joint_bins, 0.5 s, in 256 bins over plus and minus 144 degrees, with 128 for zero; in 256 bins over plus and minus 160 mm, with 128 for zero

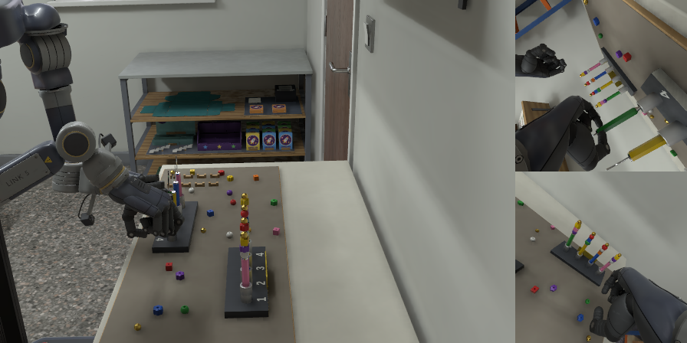R joints -91 -53 99 120 47 -79 19, 423 -318 920, 0 0 -100, 100 1 0, 14, tips 17 26 106, 17 68 108, 7 44 74, -10 40 66, -21 39 59. L joints -42 8 -31 94 -73 -67 -10, 422 -81 906, 87 48 -15, -48 88 1, 2, tips 18 -34 106, 18 -57 108, 7 -45 63, -10 -42 56, -22 -42 51. Torso joints 558. Base. Camera 631 -1271 1462, -1 92 -39, 100 0 -3

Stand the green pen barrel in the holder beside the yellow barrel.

128 128 128 128 128 128 128 38 128 128 128 128 128 128 128 128 128 128 128 128 128 128 128 128 128 128 126 130 129 129 0 128 128 128 128 128 128 128 128 128 128 128 128 128 128 128 128 128 128 128
